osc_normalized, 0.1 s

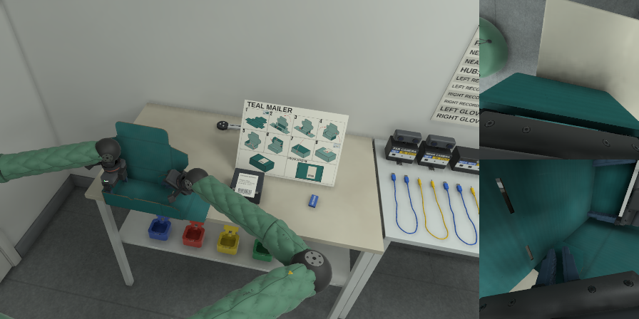R 810 -68 836, 31 72 -62, -12 67 73, 12. L 758 110 815, 0 0 -100, 100 -1 0, 100. Base. Camera -77 -495 1891, 72 11 -69, 20 -98 5

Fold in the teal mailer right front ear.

[0.006, -0.001, 0.004, 0.000, 0.000, 0.000, 0.78, 0.000, 0.000, 0.000, 0.000, 0.000, 0.000, -0.82, 0.000, 0.000, 0.000]
